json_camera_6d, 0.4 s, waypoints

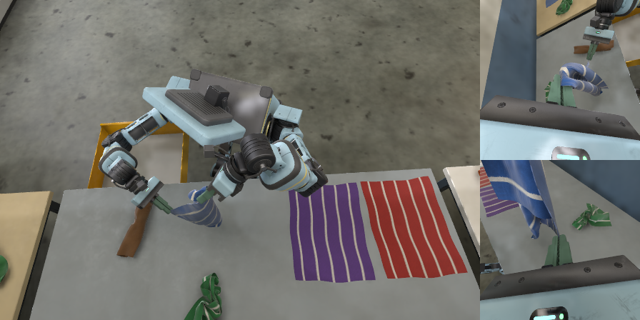R -263 182 971, 69 67 25, -46 68 -56, 2. L -100 101 710, -67 56 48, 23 -46 86, 2. Base. Camera 2000, -5 -45 -89
{"right": {"position": [-0.263, 0.182, 0.971], "rotation": [0.553, -0.276, -0.786, -0.461, 0.684, -0.565], "gripper": 0.002}, "left": {"position": [-0.100, 0.101, 0.710], "rotation": [-0.703, -0.687, -0.183, 0.228, -0.462, 0.857], "gripper": 0.002}, "base": [0.000, 0.000, 0.000]}

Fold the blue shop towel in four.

{"right": {"position": [-0.288, 0.149, 0.961], "rotation": [0.687, -0.197, -0.700, -0.487, 0.590, -0.644], "gripper": 0.000}, "left": {"position": [-0.074, 0.107, 0.726], "rotation": [-0.817, -0.557, -0.151, 0.173, -0.485, 0.857], "gripper": 0.000}, "base": [0.000, 0.000, 0.000]}
